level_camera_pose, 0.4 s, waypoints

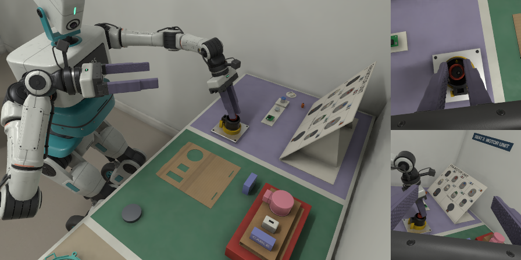R -122 364 616, 95 7 29, 30 -19 -93, 128. L 155 636 790, 37 89 -26, -58 0 -81, 27. Base. Camera 1531, 0 68 74, 100 -1 0
R470591404595507529530481407128 L539659448537589474442500419027 B500500500

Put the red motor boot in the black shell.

L539661447537589474442500419042
